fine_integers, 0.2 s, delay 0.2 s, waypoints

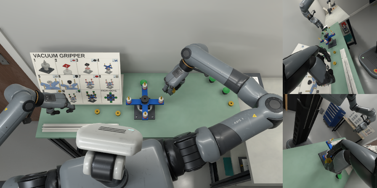R 406 -320 190, 0 -1 -100, -30 95 -1, 18, tips 17 30 123, 25 63 124, 6 65 125, -13 42 57. L 417 184 207, -1 0 -100, -9 100 0, 13, tips 17 -26 108, 26 -67 109, 6 -44 75, -13 -41 66. Camera -39 -46 1141, 43 -12 -89, -25 -97 0
40606,-32005,19004,4766,-31036,159,1757,1705,2997,12346,2500,6333,12425,560,6474,12483,-1347,4199,5708,41674,18373,20705,1351,-31276,-28,1286,1674,-2591,10788,2576,-6668,10894,560,-4386,7472,-1314,-4058,6629

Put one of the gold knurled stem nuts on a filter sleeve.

47681,-22497,20474,4210,-31170,50,262,1792,4169,11990,2513,5870,12315,560,5691,12179,-1325,4126,5773,41744,18471,20655,1356,-31264,-13,1290,1667,-2590,10788,2551,-6676,10931,560,-4346,7415,-1336,-4063,6582
